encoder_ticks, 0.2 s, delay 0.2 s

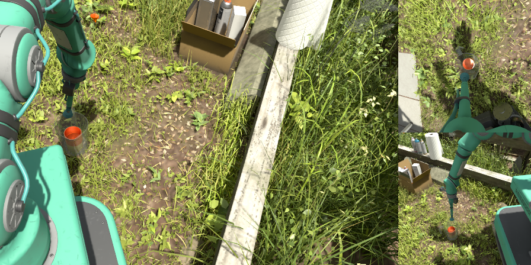R joints -68 67 10 79 23 29 -27, 218 571 232, -18 11 -98, 85 -49 -21, 40. Torso joints 231. Camera 199 -277 1257, 34 51 -79, 92 -37 15
1272,2813,2159,2948,2312,2373,1742,40,231

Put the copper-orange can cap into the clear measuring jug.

1317,2777,2185,2958,2447,2439,1549,40,231
